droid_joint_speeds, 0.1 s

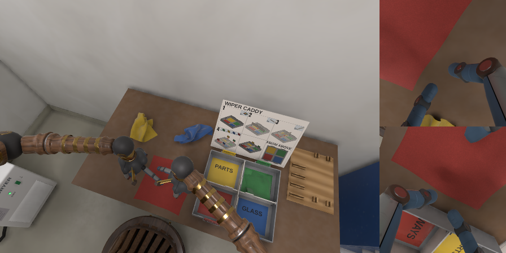R joints 69 46 -117 120 40 -94 75, 452 -170 104, -1 -1 -100, 97 -24 0, 31, tips 0 -25 179, 146 0 157, 0 25 179, -146 0 158. L joints 50 49 -115 113 44 -89 60, 465 82 84, -1 1 -100, -97 24 1, 32, tips 0 26 179, 146 0 157, 0 -26 179, -146 0 157. Torso joints 589. Base. Camera 257 -259 1090, 45 15 -88, 31 -95 0

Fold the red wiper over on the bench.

[0.01, -0.11, -0.21, -0.36, -0.19, 0.32, -0.09, 0.84, 0.000, 0.000, 0.000, 0.000, 0.000, 0.000, 0.000, 0.000, 0.000, 0.000, 0.000, 0.000, -0.34, -0.23, 0.09, -0.32, -0.15, 0.07, 0.07, 0.84, 0.000, 0.000, 0.000, 0.000, 0.000, 0.000, 0.000, 0.000, 0.000, 0.000, 0.000, 0.000, -0.001, 0.000, 0.000, 0.00]
